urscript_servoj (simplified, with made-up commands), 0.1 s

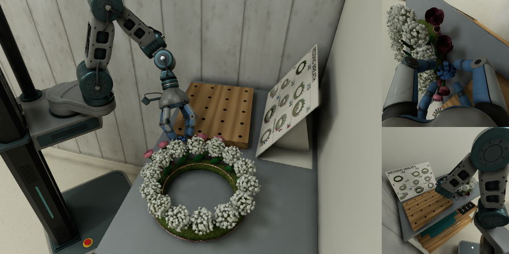R joints 53 -45 11 139 48 25 -63, 352 -396 83, -17 -66 -73, 81 33 -49, 62, tips 0 -40 157, 41 0 157, 0 41 157, -41 0 157. Torso joints 583. Base. Camera -19 -1117 796, 38 66 -65, 86 -51 -2
servoj([0.9263, -0.7805, 0.1992, 2.4300, 0.8421, 0.4351, -1.0924])
rq_move(156)
set_thumb([0.000, -0.040, 0.157])
set_index([0.041, 0.000, 0.157])
set_middle([0.000, 0.041, 0.157])
set_ring([-0.041, 0.000, 0.157])
set_torso([0.583])
set_base([0.000, 0.000, 0.0000])

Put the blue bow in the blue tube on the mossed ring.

servoj([0.9155, -0.7820, 0.0613, 2.4074, 0.8506, 0.5654, -1.1842])
rq_move(155)
set_thumb([0.000, -0.041, 0.157])
set_middle([0.000, 0.040, 0.157])
set_base([0.000, 0.000, -0.0001])
